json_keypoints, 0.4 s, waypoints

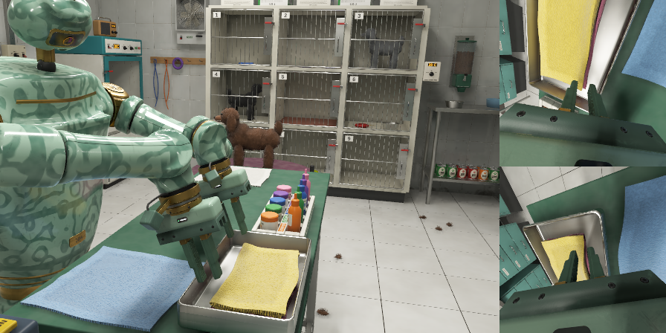R 552 -178 72, 35 2 -94, -94 -5 -35, 20. L 541 20 73, 35 1 -94, -94 -6 -35, 20. Base. Camera 794 -823 430, -25 94 -24, 96 27 3
{"right": {"points": [510.6, -180.2, 184.9, 570.5, -176.7, 79.1, 533.5, -178.6, 65.5]}, "left": {"points": [499.1, 19.0, 185.3, 522.0, 18.5, 65.7, 559.8, 21.0, 79.8]}, "base": [0.0, 0.0, 0.000]}

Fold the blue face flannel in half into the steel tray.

{"right": {"points": [483.4, -184.5, 216.5, 543.7, -180.7, 110.7, 503.8, -182.8, 96.3]}, "left": {"points": [473.9, 15.4, 217.2, 493.5, 15.1, 96.8, 534.4, 17.9, 111.3]}}
